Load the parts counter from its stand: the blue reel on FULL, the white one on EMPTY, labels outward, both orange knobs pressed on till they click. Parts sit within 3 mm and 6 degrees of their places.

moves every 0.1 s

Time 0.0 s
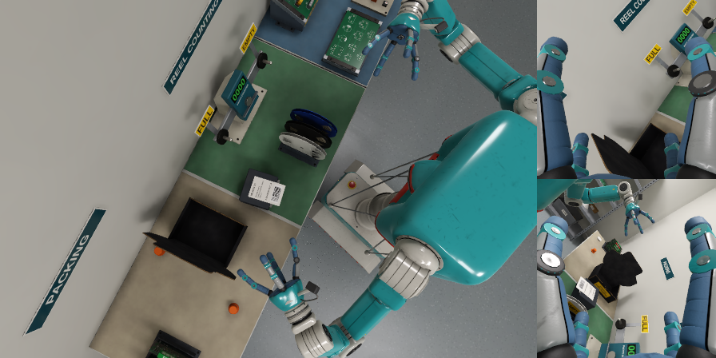C582 R584705354462506408409479536126t500427623i572500623m500572623r428500623e655752393 L506714233449508586585492551126t500573623i573500623m500427623r427500623e563773171

R501499500 L501499500
B495500506
B482500520
R502498496 L503498496 B467499538
B459499548
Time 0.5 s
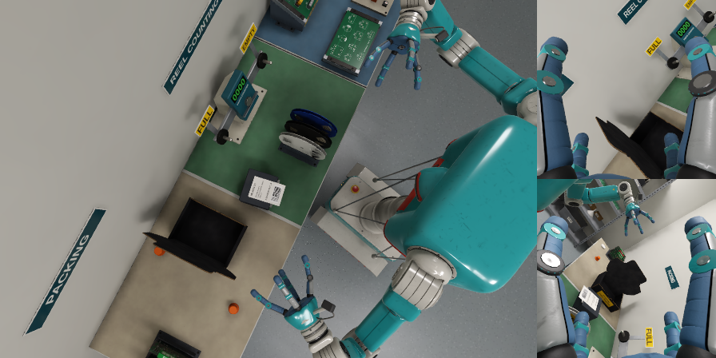C582 R587705344468506405407479530126t500427623i572500623m500572623r428500623e655752389 L517714217444508582582492557126t500573623i573500623m500427623r427500623e575773162

R503497496 B461501547
B471502541
B486502526
hold
R500500503 L498499503
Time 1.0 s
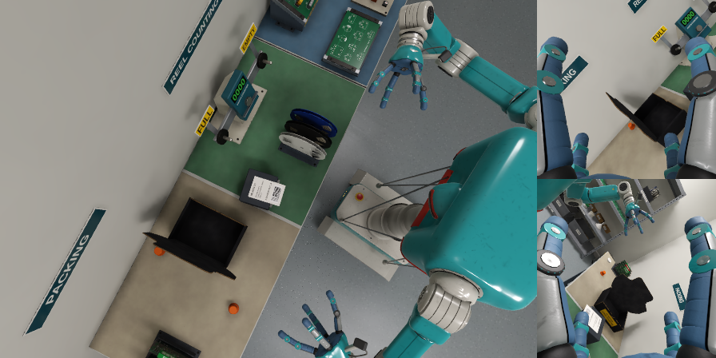C582 R587705332476506403405479522126t500427623i572500623m500572623r428500623e652752381 L528714200437508577577492564126t500573623i573500623m500427623r427500623e595773148

hold
hold
hold
hold
R499499501
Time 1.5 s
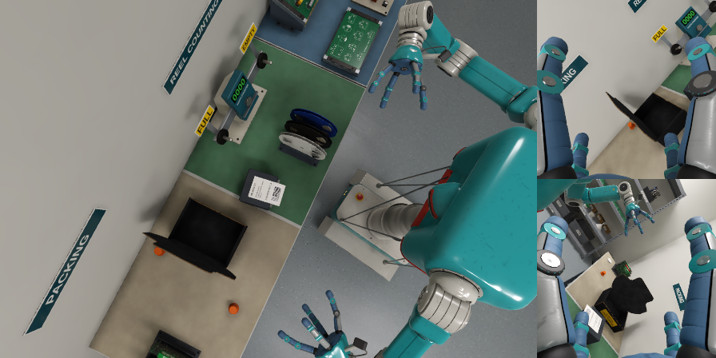C582 R588705332476506403405479522126t500427623i572500623m500572623r428500623e652752381 L528714200437508577577492564126t500573623i573500623m500427623r427500623e595773147

hold
hold
R501501504504504496500t500504500i496500500m500496500r504500500 L496502510500500495500t500496500i496500500m500504500r504500500 B500500500
R500504510510508492500t500512500i488500500m500488500r512500500 L490506522499500489500t500488500i488500500m500512500r512500500
R501507515515512488500 L485510534499501483500t500488500i488500500m500512500r512500500
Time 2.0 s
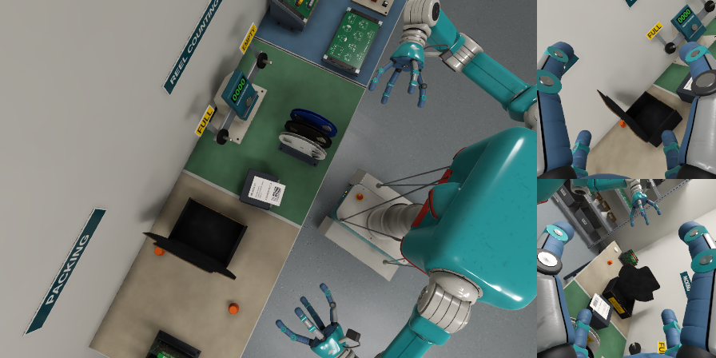C582 R587707335470518406405484528116t500435624i564500624m500564624r436500624e654749384 L526716206438515577576484564116t500565624i565500624m500435624r435500624e593770146

R501509519519516485500t500510499i490500499m500490499r510500499 L482514543499501478500t500490500i489500500m500511500r511500500
R501511521521519483500t500506499i490500499m500490499r510500499 L484516549498499477500t500494500i489500500m500511500r511500500
R501511522521520484500t500505500i489500500m500489500r511500500 L489516550497498478500t500495500i489500500m500511500r511500500
R502511522520521485500t500505500i488500500m500488500r512500500 L493516551497497479500t500495500i489500500m500511500r511500500
R502512522520521486500t500506500i488500500m500487500r512500500 L496517552497496480500t500494500i489500500m500511500r511500500
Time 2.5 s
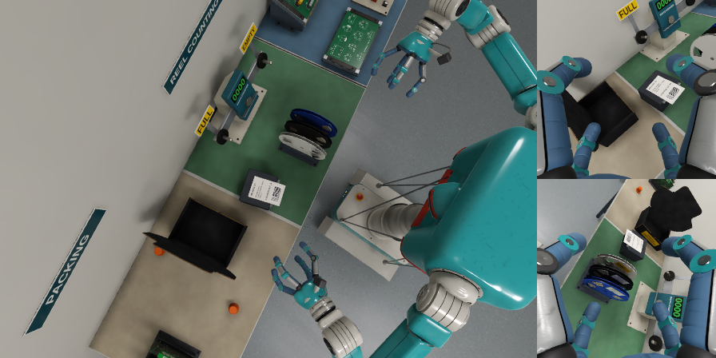C582 R587714347452560436418495557089t500446623i548500623m500548623r452500623e664732394 L519726233448542574562458567089t500554624i549500623m500451623r451500623e574752144

R501513522519522487500t500508500i488500500m500488500r512500500 L501517552496495482500t500493500i489500500m500511500r511500500e457464516
R501513522518523488500t500508500i488500500m500488500r512500500 L505517551496494484500t500492500i488500500m500512500r512500500e457464524
R501510517514518491500t500509500i488500500m500488500r512500500 L507516550496494486500t500491500i488500500m500512500r512500500e458468531
R501506511510512495500t500508500i488500500m500488500r512500500 L509516548496494487500t500491500i488500500m500512500r512500500e459479540
R501503506506506498500t500512500i495500500m500495500r505500500 L511517549496492488500t500489500i494500500m500506500r506500500e459493552
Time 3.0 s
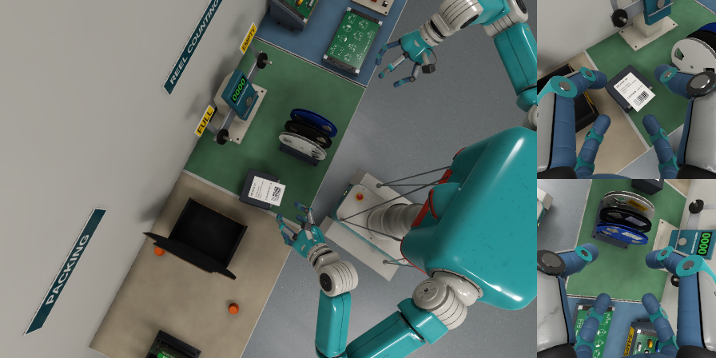C582 R587721357448581471439489578059t500459623i531500623m500531623r469500623e668719397 L522737260454561565541450576060t500541624i532500624m500468624r468500624e551735158

R501500502502502499500t500512500i495500500m500495500r505500500 L514517550496492489500t500488500i494500500m500506500r506500500e463504563
Rt500512500 L518516550495492489500t500493499i497500499m500503499r503500499e468509569
Rt500506498i487500496m500487496r513500496 L520517550495492490500t500492497i485500495m500515495r515500495
Rt500502500i499500500m500499500r501500500 L521517550495491491500t500497500i499500500m500501500r501500500
Rt500506499i492500498m500492498r508500498 L522516548495490492500t500494499i492500498m500508498r508500498
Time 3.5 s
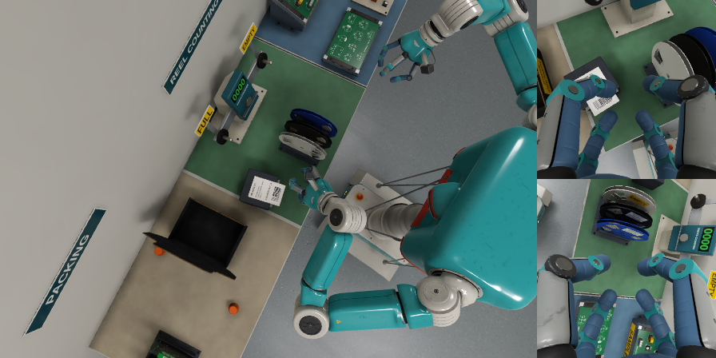C582 R587721357449581472439489579039t500471622i524500622m500524622r476500622e668719397 L531747287457574551518452586039t500529622i523500622m500477622r477500622e535739194

Rt500515496i483500493m500483493r517500493 L524515547496490493500t500486496i483500493m500517493r517500493e496499565
Rt500500501i504500501m500504501r496500501 L524516547496490494500t500500501i502500500m500498500r498500500e500492561
L525516547496490494500t500503502i510500503m500490503r490500503e503484558
L526515547496490495500e507477557
R501498500 L527515545496489495500e512479555
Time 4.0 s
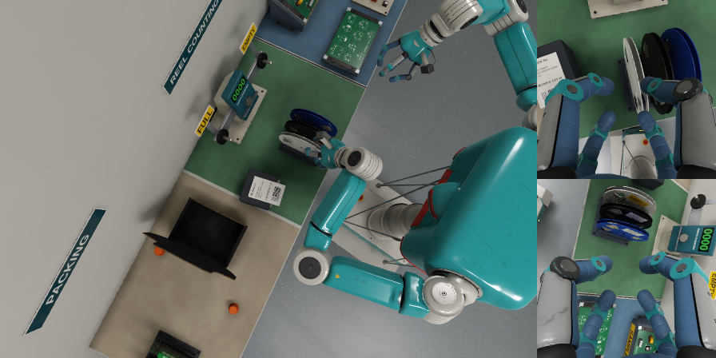C582 R587721357449581472439489579039t500473623i525500623m500525623r475500623e668719397 L543755310457582538498458591038t500527623i525500622m500475622r475500622e535733228

L528515545496489496500t500501500e519482557
L529515545496489496500i501500500m500499500r499500500
L529515544497489497500
L524512536497491497500
L517508525498494498500
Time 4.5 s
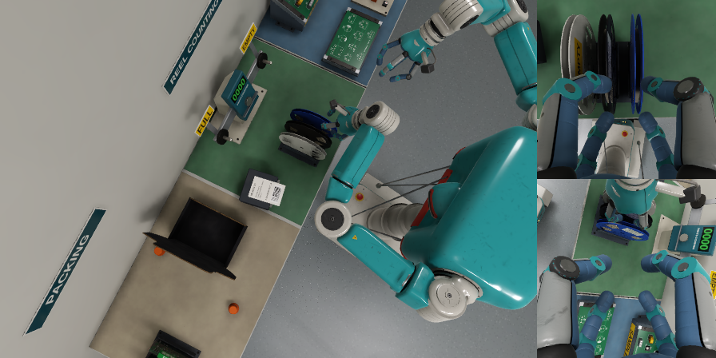C582 R587721357449581472439489579042t500472623i528500623m500527623r472500623e668719397 L558764334456587521476466591042t500528623i528500623m500472623r472500623e549728256

L509504513
hold
hold
hold
hold
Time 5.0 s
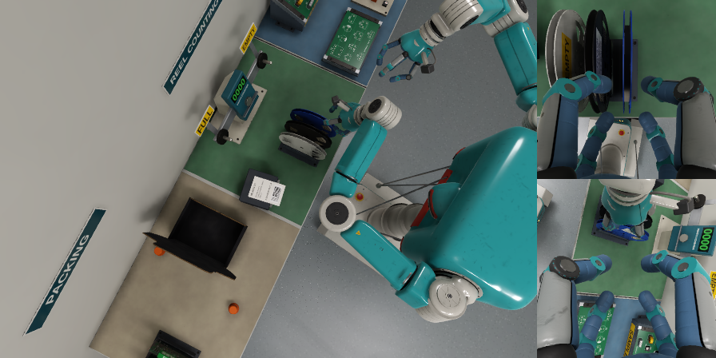C582 R587721357449581472439489579042t500472623i528500623m500527623r472500623e668719397 L560765337457588521475466591042t500528623i528500623m500472623r472500623e552729260

hold
R501498499 L501497499
R502498498
L501497500500499500500
R501498499
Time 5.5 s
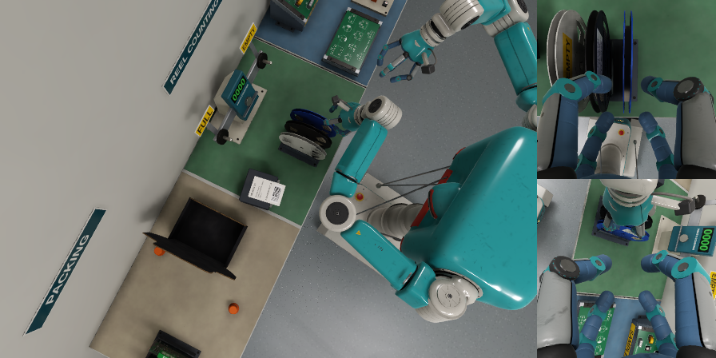C582 R588721357449581472439489579042t500472623i528500623m500527623r472500623e668719397 L560765337456588521474466590042t500528623i528500623m500472623r472500623e553728260

L501498499500500500500
L501499499
L500502499
L498508500
L495515501
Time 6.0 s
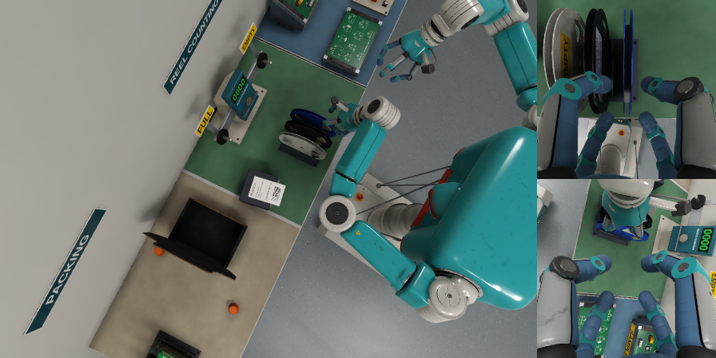C582 R588721357449581472439489579042t500472623i528500623m500527623r472500623e668719397 L559767337457588521475466591042t500528623i528500623m500472623r472500623e552729260

L492521502499501500500
L492522503
L492520504
L492516503
L493512502
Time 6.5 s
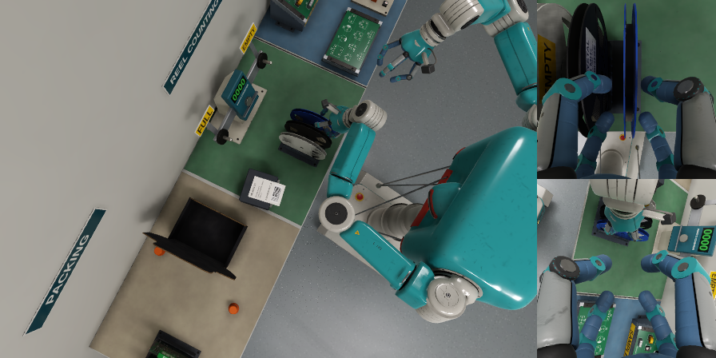C582 R588721357449581472439489579042t500472623i528500623m500527623r472500623e668719397 L554779339457588520475467591042t500528623i528500623m500472623r472500623e553734259

L497507502
hold
L501499500
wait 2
Lt500495500i495500500m500505500r505500500
hold
Lt500495500i495500500m500505500r505500500
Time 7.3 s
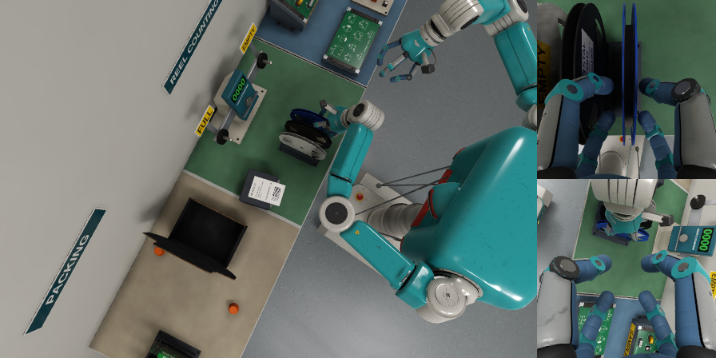C582 R588721357449581472439489579042t500472623i528500623m500527623r472500623e668719397 L554780339457588520475467591038t500525623i526500623m500474623r474500623e553735259

Lt500495500i495500500m500505500r505500500
Lt500495500i495500500m500505500r505500500
Lt500495500i495500500m500505500r505500500
Lt500495500i495500500m500505500r505500500
Lt500495500i495500500m500505500r505500500
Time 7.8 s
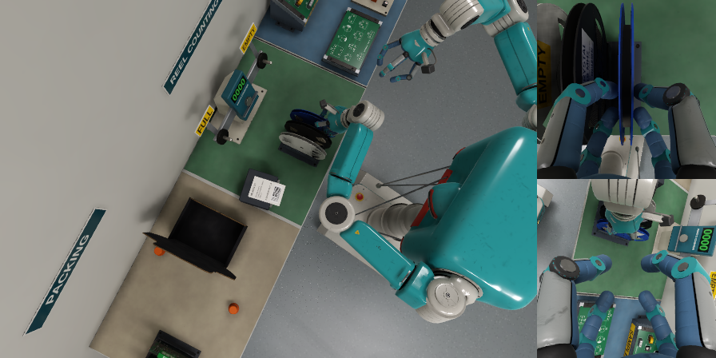C582 R588721357449581472439489579042t500472623i528500623m500527623r472500623e668719397 L554780339457588520475467591022t500517623i518500623m500482623r482500623e553735259

Lt500495500i495500500m500505500r505500500
Lt500500499i499500500m500503500r505500500
Lt500496498i494500497m500506497r506500497
Lt500486492i480500489m500519489r518500489
Lt500478487i470500479m500530479r529500479
Lt500477485i468500476m500532476r531500476
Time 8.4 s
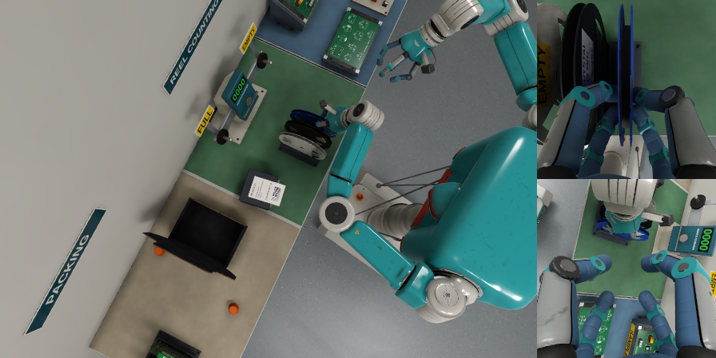C582 R588721357449581472439489579042t500472623i528500623m500527623r472500623e668719397 L553780339457588520475467591014t500513622i514500623m500486622r487500622e553735259

L501495499
L501490499
L501480499
L501468499
L503458498
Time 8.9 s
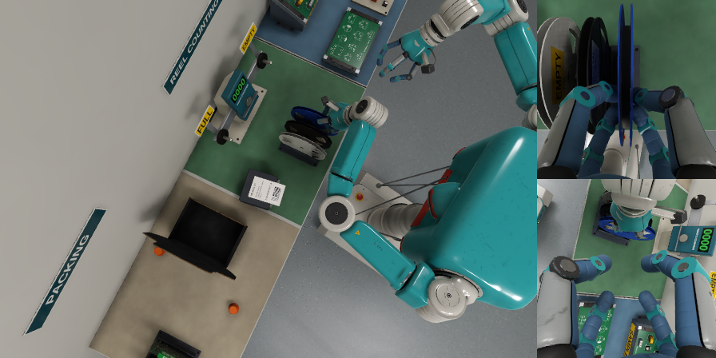C582 R588721357449581472439489579042t500472623i528500623m500527623r472500623e668719397 L554770339457588520475467591013t500512622i514500622m500486622r487500622e553731260

L509453495500501500500
L515454487501505497500
L519461475502510492500e481485479
R497502496501501500500 L521469464502516488500e473484466
R487508491503503499500 L521475458503519487500e472486459
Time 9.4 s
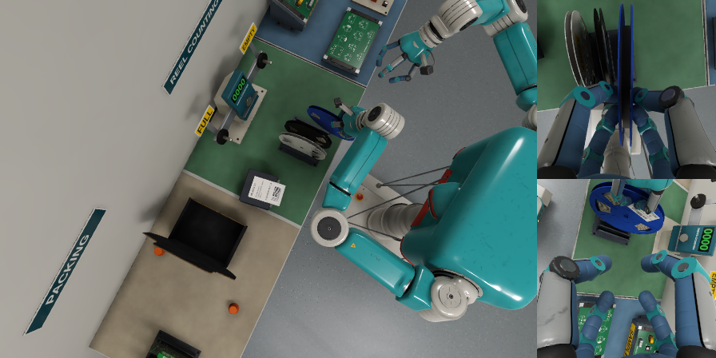C582 R586722356449582473440488579042t500472623i528500623m500527623r472500623e668719397 L563750327473592529488467594013t500512622i514500622m500486622r487500622e545720252

R477516486504505498500 L520477454504521486500
R468523480506507498500 L518479452505523487500
R464529475507509498500 L515481451507523489500
R464530471507510498500 L513482450508523490500
R467531469507510498500 L510483447510523491500
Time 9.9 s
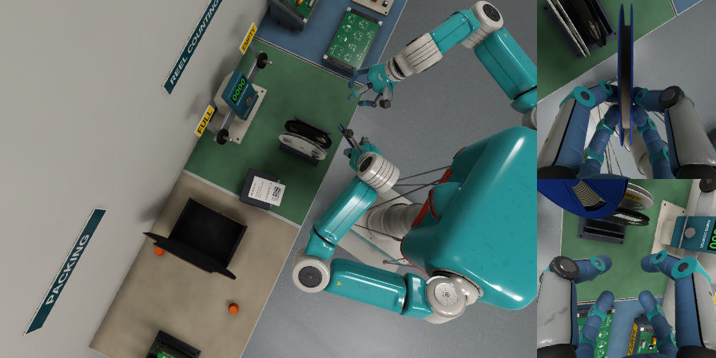C582 R568737345450586490452482586042t500472623i528500623m500527623r472500623e650720389 L572740302508589544518455587013t500512622i514500622m500486622r487500622e534723226

R470532467508509498500 L507485446511523493500
R473532465508509498500 L504486445512523495500
R476532463508510499500 L500488445513523496500
R480533461508510499500 L497490445514522498500e513528434
R483533459508510499500 L494492444515522500500
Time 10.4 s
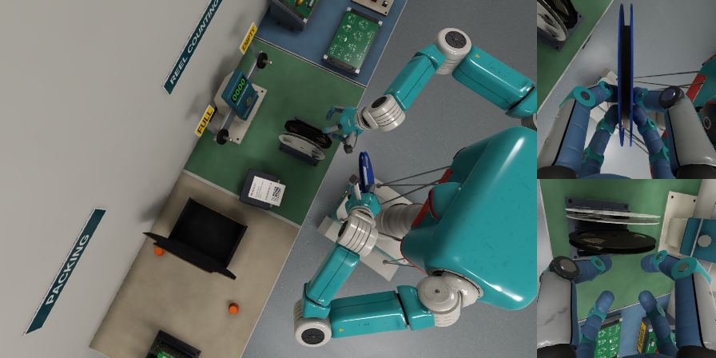C582 R554756325454588512467471590042t500472623i528500623m500527623r472500623e630724372 L572734272534576555547435560013t500512622i514500622m500486622r487500622e535734191

R487529463507509500500 L492493450514519501500
R492521471505506500500 L493495461511515501500
R496513482503504500500 L496497475508510500500
R499505493 L498498489
hold
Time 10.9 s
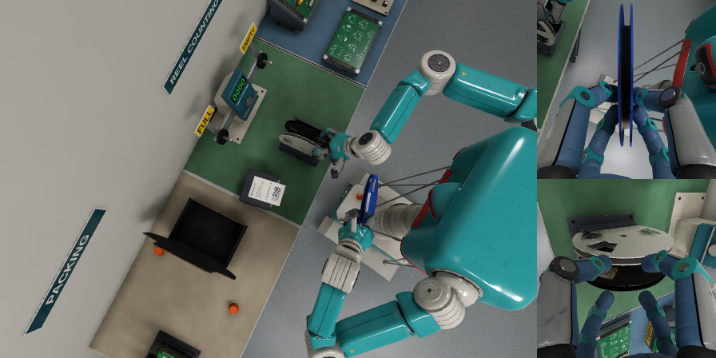C582 R551764315456587522475465590042t500472623i528500623m500527623r472500623e621727357 L570732258544568559557428540013t500512622i514500622m500486622r487500622e544744173

R501499500
hold
R499501500
R495506503499500501500e501501502
R491511506
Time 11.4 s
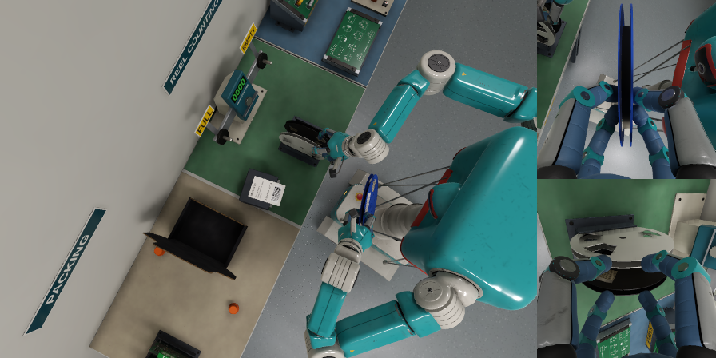C582 R549767316455587521476465591042t500472623i528500623m500527623r472500623e621727358 L570732258544568558557428540013t500512622i514500622m500486622r487500622e544744173

R487515508499500502500
R487519507
R489519506
R491515504
R493511503
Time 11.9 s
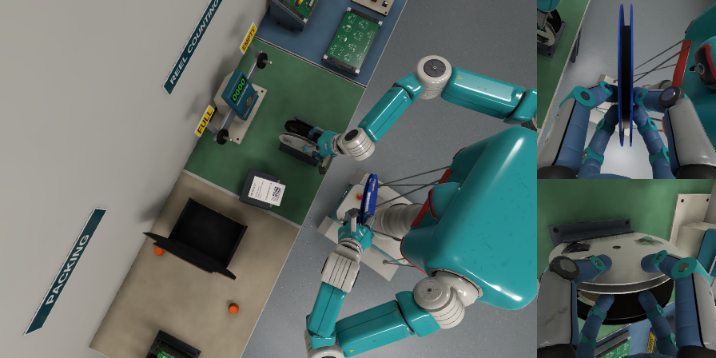C582 R543776319454586520476466591042t500472623i528500623m500527623r472500623e621732356 L570732258544568558557428540013t500512622i514500622m500486622r487500622e543744173

R496507502
hold
hold
R501499499
hold
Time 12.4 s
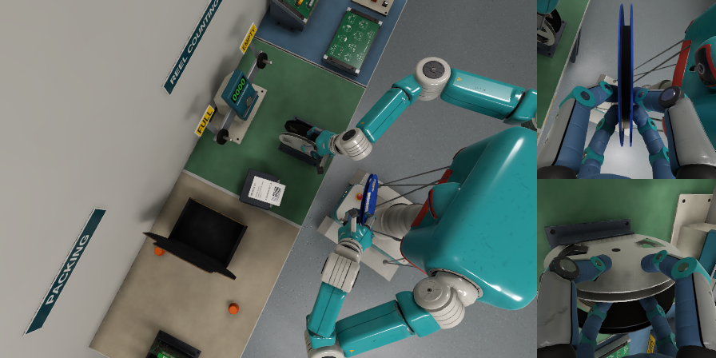C582 R542778320454586520476466591042t500472623i528500623m500527623r472500623e621733356 L570732258544568558557428540013t500512622i514500622m500486622r487500622e543744173

Rt500506500i496500500m500496500r504500500
hold
Rt500506500i495500500m500495500r505500500
Rt500506500i495500500m500495500r505500500
Rt500506500i495500500m500495500r505500500
